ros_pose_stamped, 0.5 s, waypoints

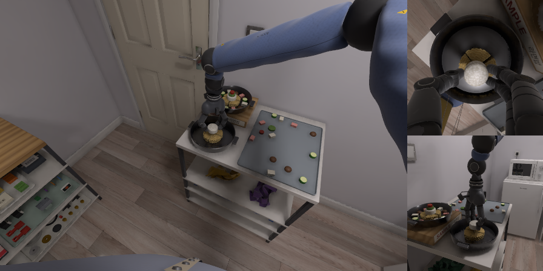R 759 194 82, 0 0 -100, 65 -76 0, 45, tips 0 -34 177, 15 33 178, -15 34 178. Camera 132 24 741, 63 22 -75, 32 -95 0
pose: {position: {x: 0.7591, y: 0.1944, z: 0.0822}, orientation: {x: -0.938, y: -0.348, z: -0.002, w: 0.001}}
gripper: {position: 0.0447}
thumb: {thumb_x: 0.0000, thumb_y: -0.0337, thumb_z: 0.1766}
index: {index_x: 0.0152, index_y: 0.0332, index_z: 0.1779}
middle: {middle_x: -0.0152, middle_y: 0.0339, middle_z: 0.1781}

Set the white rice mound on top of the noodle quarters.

pose: {position: {x: 0.7612, y: 0.1939, z: 0.0580}, orientation: {x: -0.938, y: -0.348, z: -0.002, w: 0.001}}
gripper: {position: 0.0297}
thumb: {thumb_x: 0.0000, thumb_y: -0.0287, thumb_z: 0.1757}
index: {index_x: 0.0152, index_y: 0.0296, index_z: 0.1772}
middle: {middle_x: -0.0152, middle_y: 0.0302, middle_z: 0.1775}
